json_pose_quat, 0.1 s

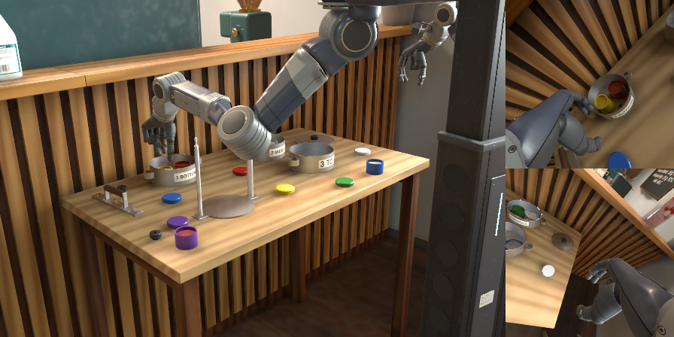R 401 -318 256, 0 0 -100, 100 0 0, 53, tips 15 13 124, 24 81 125, 6 81 125, -10 40 66, -22 39 59. L 551 463 116, 0 1 -100, -100 0 0, 53, tips 15 -13 124, 24 -81 125, 6 -80 125, -10 -40 66, -22 -39 59. Base. Camera -805 948 579, 82 -46 -34, -50 -87 -2
{"right": {"position": [0.401, -0.318, 0.256], "rotation": [0.001, -0.707, -0.708, 0.002], "gripper": 0.053, "thumb": [0.015, 0.013, 0.124], "index": [0.024, 0.081, 0.125], "middle": [0.006, 0.081, 0.125], "ring": [-0.010, 0.040, 0.066], "little": [-0.022, 0.039, 0.059]}, "left": {"position": [0.551, 0.463, 0.116], "rotation": [0.003, -0.706, 0.709, 0.000], "gripper": 0.053, "thumb": [0.015, -0.013, 0.124], "index": [0.024, -0.081, 0.125], "middle": [0.006, -0.080, 0.125], "ring": [-0.010, -0.040, 0.066], "little": [-0.022, -0.039, 0.059]}, "base": [0.000, 0.000, 0.000]}

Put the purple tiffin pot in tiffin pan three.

{"right": {"middle": [0.006, 0.080, 0.125]}, "left": {"position": [0.501, 0.496, 0.113], "rotation": [-0.002, -0.621, 0.784, 0.001], "little": [-0.021, -0.040, 0.059]}}
